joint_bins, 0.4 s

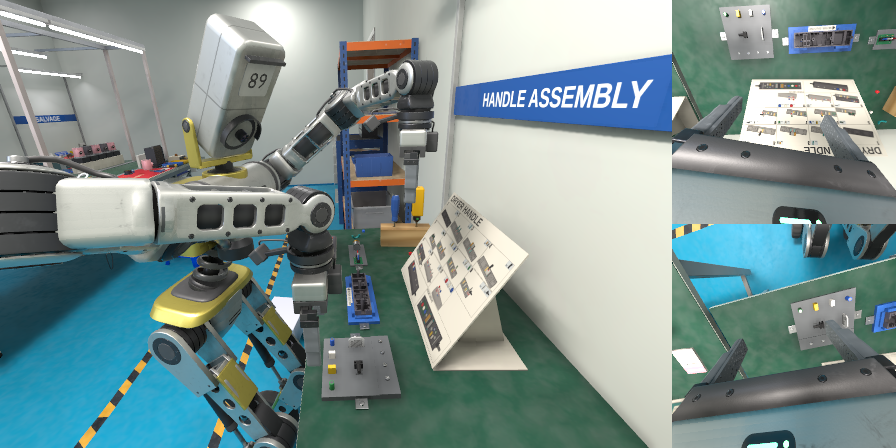R joints 140 59 -135 127 -71 77 -139, 342 -249 180, 0 0 -100, -26 97 0, 110. L joints 130 4 -111 60 133 -97 51, 474 11 355, 0 0 -100, 0 100 0, 110. Torso joints 335. Base. Camera 500 -645 524, -26 90 -35, 96 27 -4

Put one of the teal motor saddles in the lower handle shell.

127 127 128 126 128 127 127 255 127 127 128 126 128 127 127 255 128 144 128 132
